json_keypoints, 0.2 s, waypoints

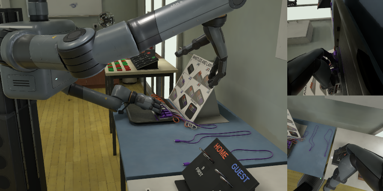R 589 -137 385, -62 24 -75, 78 15 -61, 96, tips 17 -13 122, 29 106 123, 6 107 125, -18 107 121. L 409 442 28, 66 54 -52, -72 67 -21, 0, tips 17 -34 108, 25 -55 109, 6 -44 67, -13 -42 59. Base. Camera 597 -975 558, -18 94 -30, 98 18 -1
{"right": {"points": [663.8, -165.9, 474.6, 543.7, -146.0, 420.4, 634.3, -129.0, 349.9], "thumb": [16.8, -12.7, 121.9], "index": [29.1, 106.0, 123.5], "middle": [5.6, 106.9, 124.6], "ring": [-18.0, 106.8, 121.1]}, "left": {"points": [329.9, 376.9, 90.7, 401.5, 448.9, 26.0, 415.8, 435.6, 30.1], "thumb": [17.0, -33.9, 107.8], "index": [24.7, -55.2, 109.2], "middle": [5.6, -43.9, 66.8], "ring": [-13.4, -41.6, 59.4]}, "base": [0.0, 0.0, 0.000]}

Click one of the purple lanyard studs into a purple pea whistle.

{"right": {"points": [663.8, -165.9, 474.2, 543.7, -146.0, 420.0, 634.3, -129.0, 349.6], "thumb": [16.8, -12.6, 122.0], "index": [29.1, 105.9, 123.5]}, "left": {"points": [329.9, 376.9, 90.7, 401.5, 448.9, 26.0, 415.9, 435.6, 30.1], "thumb": [18.1, -36.8, 106.9], "index": [24.7, -51.8, 106.9], "middle": [5.6, -44.1, 67.7], "ring": [-13.5, -41.6, 59.7]}}
